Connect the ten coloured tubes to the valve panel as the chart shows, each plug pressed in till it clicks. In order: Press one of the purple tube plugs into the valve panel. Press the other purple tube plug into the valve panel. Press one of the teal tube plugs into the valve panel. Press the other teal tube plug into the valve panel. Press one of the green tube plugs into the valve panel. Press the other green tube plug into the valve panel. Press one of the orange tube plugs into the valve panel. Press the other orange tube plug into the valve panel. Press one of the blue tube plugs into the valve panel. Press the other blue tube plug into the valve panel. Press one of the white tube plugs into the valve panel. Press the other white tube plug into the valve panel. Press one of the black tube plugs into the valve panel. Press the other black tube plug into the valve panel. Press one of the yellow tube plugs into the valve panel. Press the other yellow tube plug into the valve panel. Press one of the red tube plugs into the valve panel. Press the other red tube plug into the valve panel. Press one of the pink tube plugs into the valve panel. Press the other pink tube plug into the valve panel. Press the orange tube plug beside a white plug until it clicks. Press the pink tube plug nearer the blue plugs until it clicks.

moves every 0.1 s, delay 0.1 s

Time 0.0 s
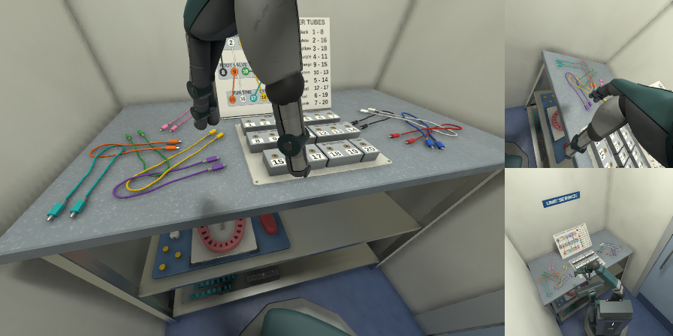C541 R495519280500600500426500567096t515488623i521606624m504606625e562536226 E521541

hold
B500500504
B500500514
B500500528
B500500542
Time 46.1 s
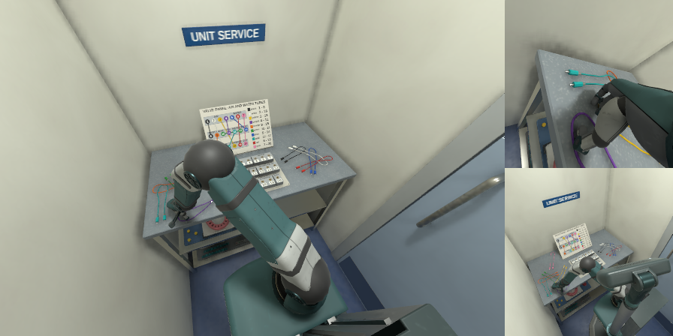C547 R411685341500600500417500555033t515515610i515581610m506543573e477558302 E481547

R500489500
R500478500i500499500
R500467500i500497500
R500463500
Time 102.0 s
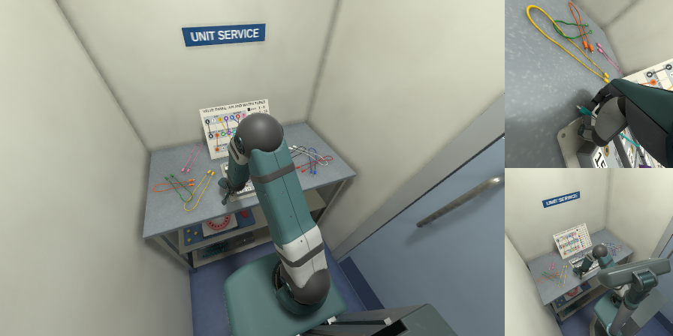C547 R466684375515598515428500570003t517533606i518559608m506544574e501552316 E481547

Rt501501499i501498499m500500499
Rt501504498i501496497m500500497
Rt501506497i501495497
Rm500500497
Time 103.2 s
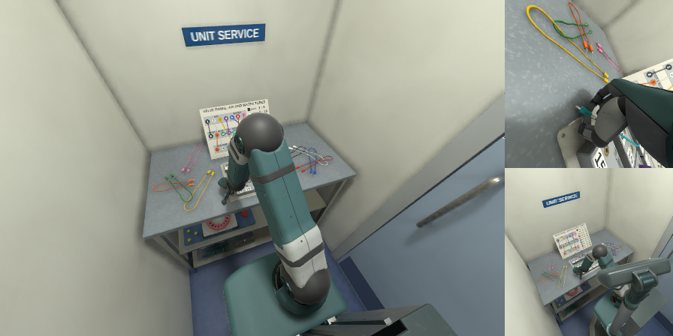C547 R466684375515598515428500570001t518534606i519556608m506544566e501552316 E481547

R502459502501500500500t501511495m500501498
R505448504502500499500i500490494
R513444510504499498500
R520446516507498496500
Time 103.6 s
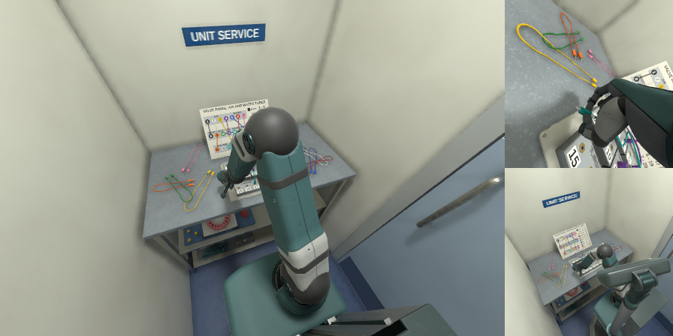C547 R467668375515598517428499569000t517535606i521556608m506545563e507544306 E481547

R525449521509497495500
R528451524510497494500
R531453526511497493500
R533457527512496492500
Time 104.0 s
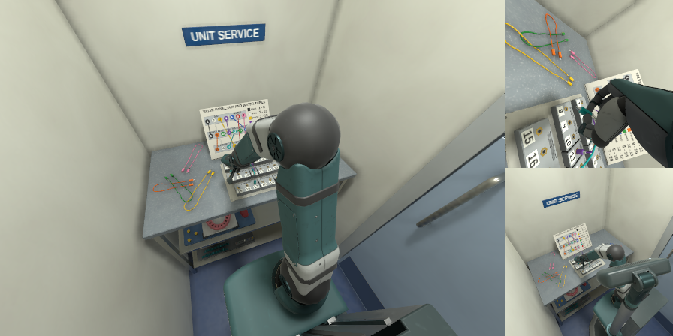C547 R476646384519594529425495566000t517535606i519556608m506545563e517536294 E481547

R538466530513496490500
R542477534515496488500
R546489538516496486500
R547499539516497485500
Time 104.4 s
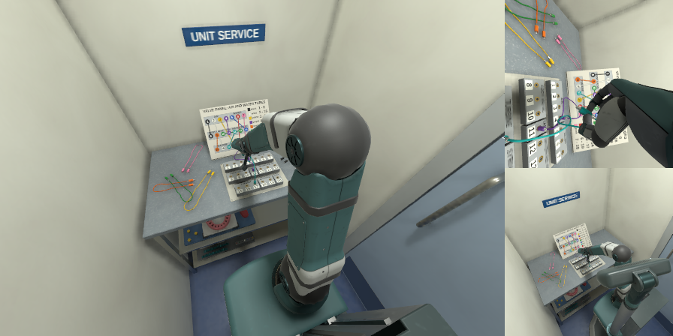C547 R491631397529583547421494561000t517535606i519556608m506545563e522535290 E481547

R544512536515497485500
R538524531513498486500
R526536520508499490500
R513545509504500495500
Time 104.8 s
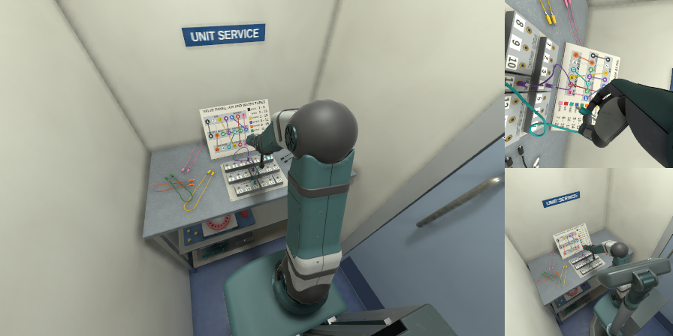C547 R508634412542564564417498556000t517535606i519556608m506545563e523538301 E481547

R505549502
R502549500
R501541500
R500531500
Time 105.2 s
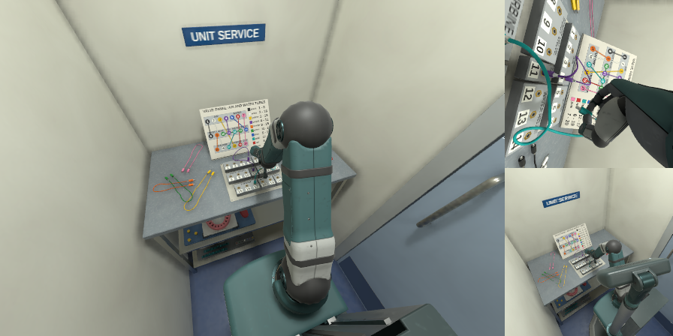C547 R511653415545560566417500556000t517535606i519556608m506545563e521546315 E481547

R499517499
hold
hold
hold
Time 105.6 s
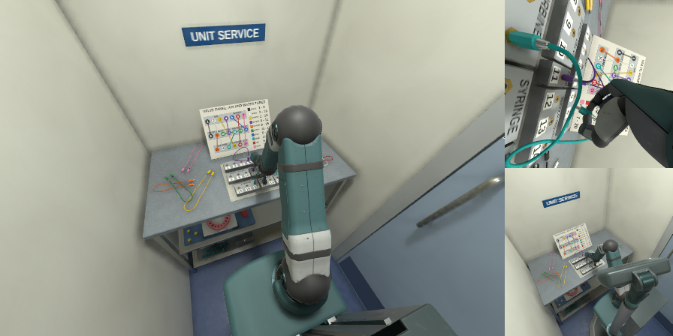C547 R511662414545560566417500556000t517535606i519556608m506545563e520551321 E481547

R500500500
R500501500t502510496
R500509500501501502500t502509496i501491495
R500518500503502504500t502508497i501492496
R501523500503502505500
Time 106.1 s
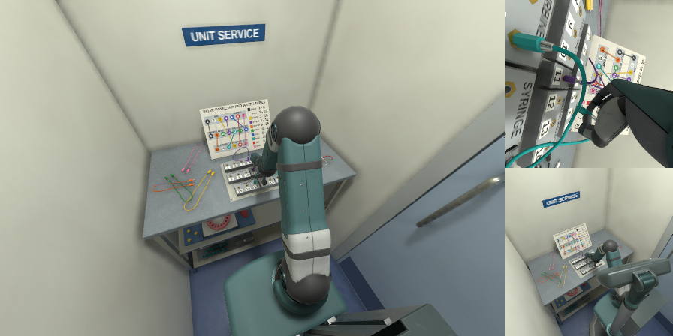C547 R511664415544561566418498557001t518535606i519556608m506545563e520552323 E481547

R501521499502502504500t501507497
R500516499502501503500i501493496
R500510500
R500506500
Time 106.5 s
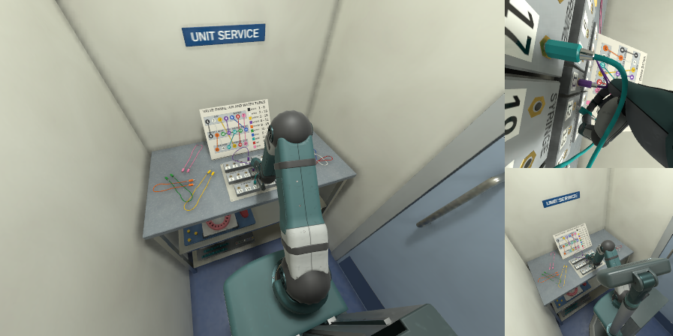C547 R511671414543561567420491559001t518535606i518556608m506545563e519558329 E481547

hold
R500503498497501501500t501507497
R498502496495502504500
R498501495493503505500
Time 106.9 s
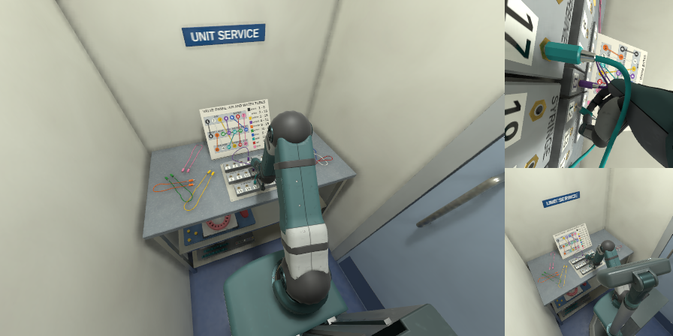C547 R511672414542563565421491560001t517535606i518556608m506545563e519558329 E481547

R498500496493503505500
R498500496493503505500
R497500496493503505500
R497500496493504505500
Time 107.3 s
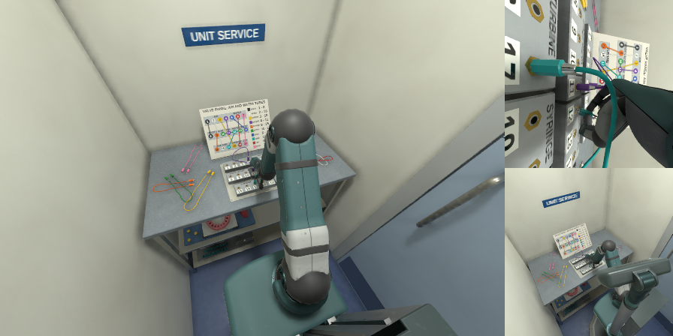C547 R510672412540572556424491565001t516535606i518556608m506545563e519556327 E481547

R497501496494504505500
R498501497496503504500
R499501498498501501500
R500501499499500500500
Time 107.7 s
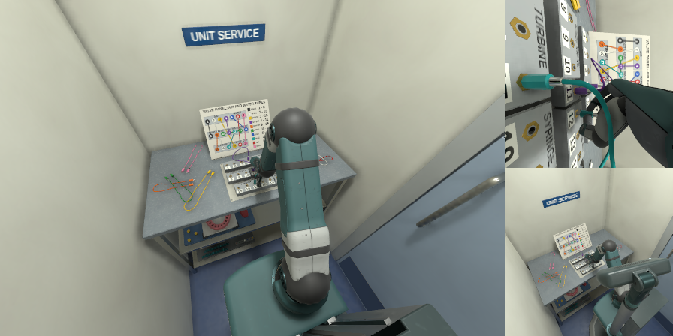C547 R509672411538578549428491569001t516535606i518557608m506545563e519554325 E481547

hold
Rt502508496i502491495
Rt503514492i503486491m500500501
R499501499501499499500t504521487i505480486
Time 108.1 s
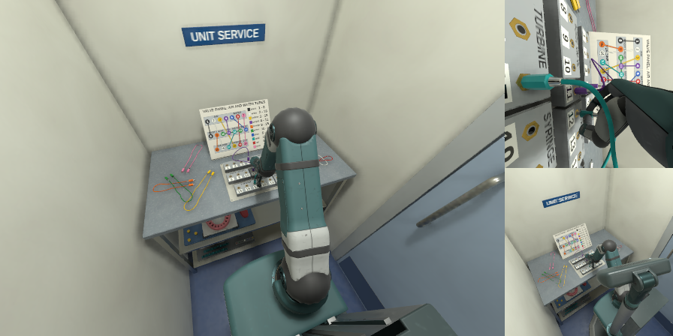C547 R509672411538578549428492569001t516535606i518557608m506545563e519554325 E481547

Rt504522486i505479485
R499503498m500500499
R500505498
R500507498
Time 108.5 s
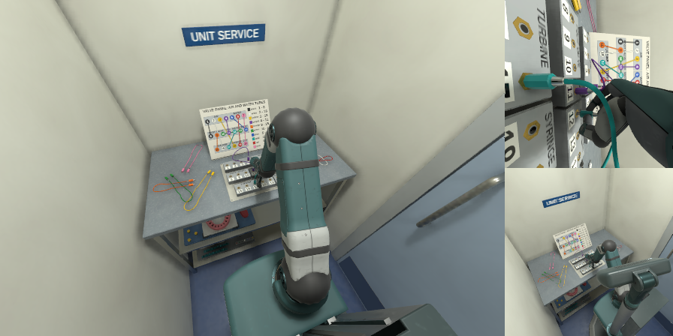C547 R509672411538577551427491568001t516535606i518557609m506545563e519554325 E481547

R500509498t504522486
R500510498
R500511498
R500511498
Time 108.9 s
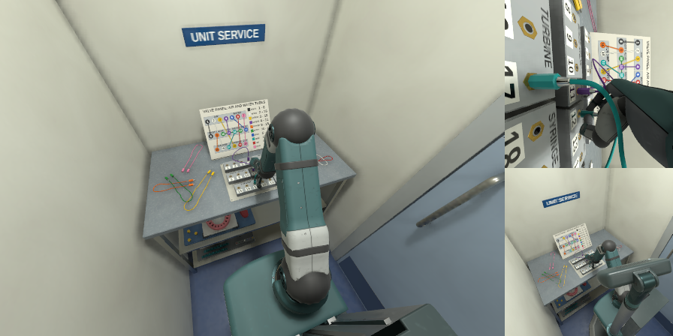C547 R509674411538577551427491568001t516535606i518557609m506545563e519555327 E481547

R500509498
hold
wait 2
R500505498
R500501498
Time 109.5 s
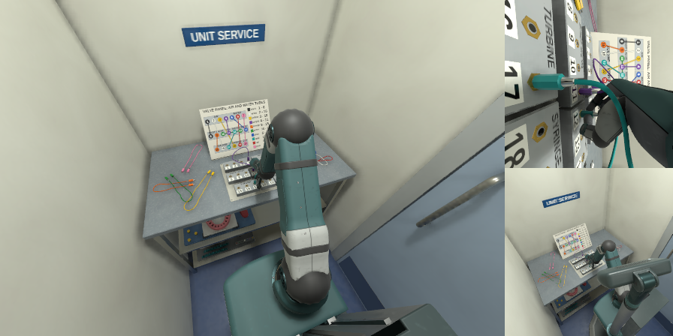C547 R509674411538578551427490568001t516535606i518557609m506545563e519556327 E481547

Rt504516491i504485489m500500503
R501500498t503504498i501498495m500499506
Rt502494501i500507498m500499511
R500501499t501492502i499509499
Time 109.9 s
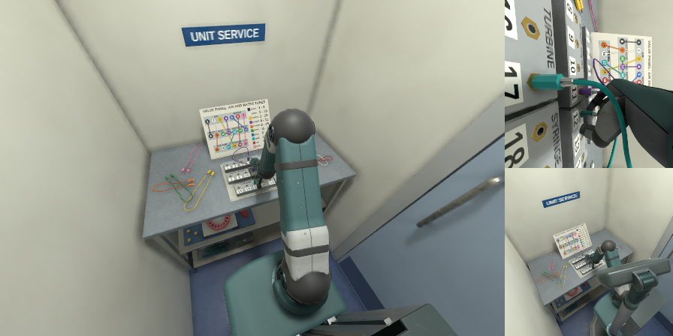C547 R509674410538578550427491568000t516536606i518557609m506544565e519555326 E481547

Rt501490502i499508500m500500508
Rt500496500i499506501
Ri499504500m500501505
Rm500501505
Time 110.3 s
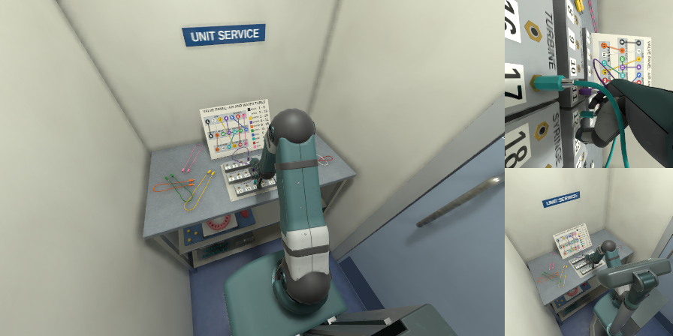C547 R509674410538578550427491568013t518527608i517567608m506543573e519555326 E481547

Ri500501500
Ri500499500m499501504
Ri500498500
Ri500498500m499502503
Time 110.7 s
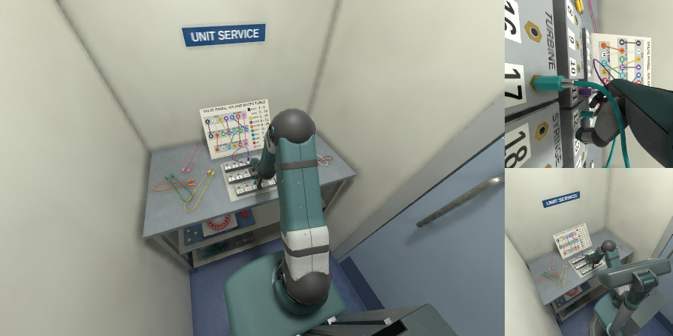C547 R509674410538578550427491568013t518528607i517569608m506543575e519555326 E481547

R500500500i500498500
R496492495500499500500i500498500
R491480489500498500500t500499500i500499500m500501500
R489465486500497500500t500502499i501497499m501499497
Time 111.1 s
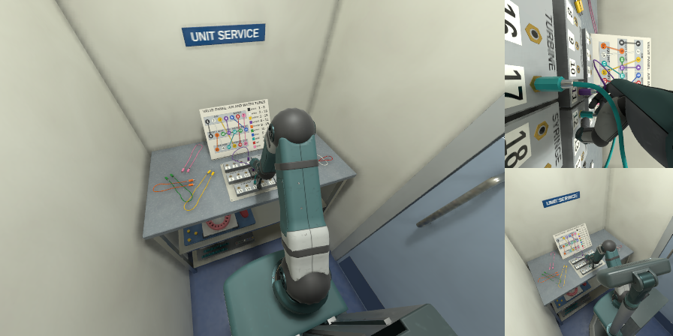C547 R509673409537578551427491568013t518528607i517567608m506544577e519554325 E481547

R490455487500497500500t500505498i501494498m501499497
R495446492t500501499i500498499
R496441496t500503499i500497499m500500497
R487444491497499503500t500498501i500502501m500500501
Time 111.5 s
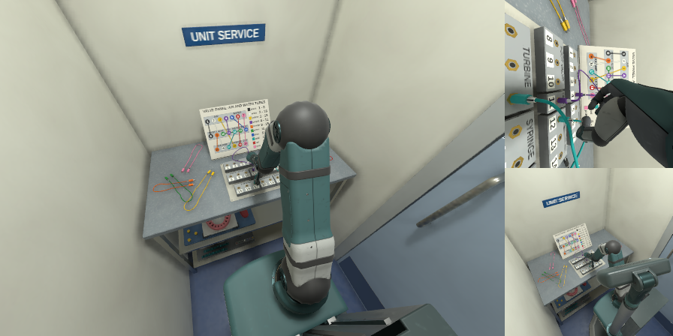C547 R505655404536577552425491565008t518531605i518563607m507543574e520543310 E481547

R474454483495499506500t500499501i500501501
R461472475492499509500m500500502
R452489469491499510500
R448498467490498510500
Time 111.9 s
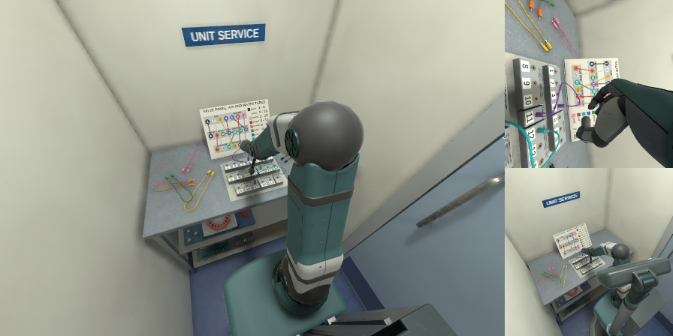C547 R495637398529583548425489565009t518530606i518564607m507543575e522535293 E481547

R446500466489498510500
R445502466488498510500
R445505466488498509500
R447514467489498508500
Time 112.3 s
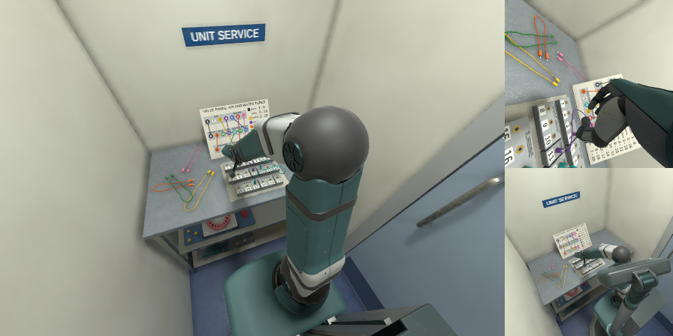C547 R474636383516592535425489565010t518529606i518564608m507543575e520534287 E481547

R449525468489499507500
R452534470489499506500
R454540472490499505500
R456542472491499505500
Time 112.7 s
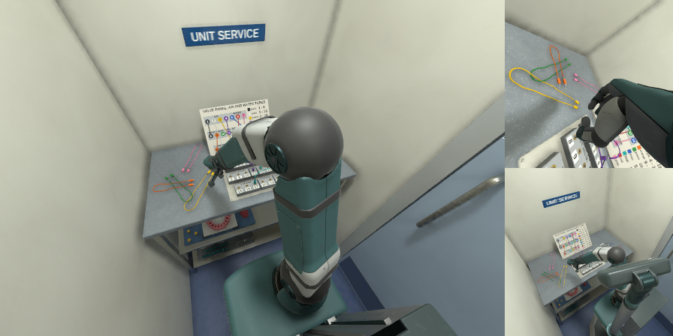C547 R454645370507598520424492565010t518529606i518564608m507543575e513536291 E481547

R457542472491500504500
R458542473491500503500
R460540475491500503500
R468532479493500502500
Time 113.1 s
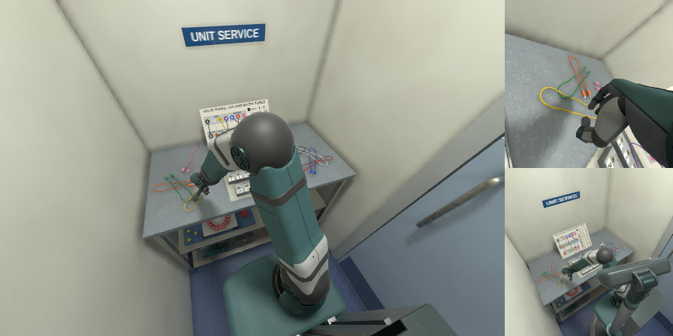C547 R437662359502600507424497565010t518529606i518564608m507543575e500543299 E481547

R477522485496500502500
R488511491
R495504496499500501500
hold
